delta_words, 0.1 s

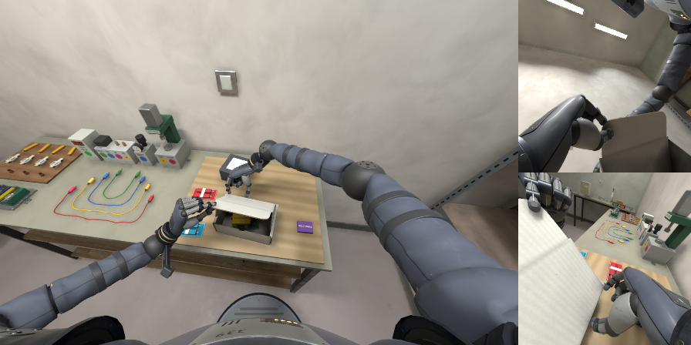R -87 583 401, -9 93 -36, -98 -2 20, 37, tips 15 11 125, 15 82 126, 6 43 74, -10 40 66, -21 39 59. L -142 461 269, 87 5 48, -2 100 -7, 0, tips 18 -40 124, 17 -54 126, 6 -45 63, -10 -43 56, -22 -42 50. Base. Head 0 49. Camera 685, 0 75 66, 100 0 0

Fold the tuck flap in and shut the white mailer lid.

R right 4 down 5 away 2 cw 1 close 1t500500500i500500499m500500500r500500500l500500500 L right 0 tipaway 0t499482493i503520490m500500500r500500500l500500500 E501500
